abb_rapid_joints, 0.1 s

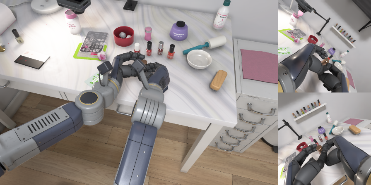R joints 68 25 -62 94 34 -40 57, 604 -283 104, 59 61 -52, 72 -69 1, 19, tips 15 29 124, 24 62 126, 6 63 125, -10 43 56, -22 42 51. L joints -74 59 69 42 40 21 -9, 606 -278 135, 62 -75 -24, -77 -64 1, 27, tips 15 -26 124, 24 -68 125, 7 -68 125, -10 -40 62, -22 -40 56. Torso joints 509. Camera 168 -367 585, 58 13 -81, 24 -97 1
T_ROB_R: MoveAbsJ [68.5,25.1,-61.5,93.5,34.2,-39.7,57.2], vmax, fine, tool0;
T_ROB_R: g_MoveTo 18.6;
T_ROB_R: Set_thumb [14.7,29.0,124.0];
T_ROB_R: Set_index [24.2,61.8,125.8];
T_ROB_R: Set_middle [6.0,63.3,124.9];
T_ROB_R: Set_ring [-10.1,43.2,55.7];
T_ROB_R: Set_little [-22.1,42.0,50.7];
T_ROB_L: MoveAbsJ [-73.9,58.6,69.2,42.4,40.4,20.9,-8.7], vmax, fine, tool0;
T_ROB_L: g_MoveTo 26.8;
T_ROB_L: Set_thumb [14.8,-25.9,124.1];
T_ROB_L: Set_index [23.9,-67.5,125.5];
T_ROB_L: Set_middle [6.7,-67.9,125.4];
T_ROB_L: Set_ring [-9.9,-40.4,61.7];
T_ROB_L: Set_little [-21.7,-39.8,55.8];
Set_torso [508.6];

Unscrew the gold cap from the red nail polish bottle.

T_ROB_R: MoveAbsJ [69.5,28.6,-63.2,91.5,42.5,-39.8,51.6], vmax, fine, tool0;
T_ROB_R: g_MoveTo 3.6;
T_ROB_R: Set_thumb [16.6,40.0,121.0];
T_ROB_R: Set_index [23.1,55.2,123.8];
T_ROB_R: Set_middle [6.4,57.9,122.2];
T_ROB_R: Set_ring [-10.4,42.6,56.0];
T_ROB_R: Set_little [-21.5,41.5,51.0];
T_ROB_L: MoveAbsJ [-74.5,58.8,72.5,45.4,41.1,14.5,-12.8], vmax, fine, tool0;
T_ROB_L: g_MoveTo 27.3;
T_ROB_L: Set_thumb [14.8,-25.8,124.1];
T_ROB_L: Set_index [23.8,-67.6,125.5];
T_ROB_L: Set_middle [6.6,-68.0,125.3];
T_ROB_L: Set_ring [-9.9,-40.4,63.7];
T_ROB_L: Set_little [-21.8,-40.1,57.3];
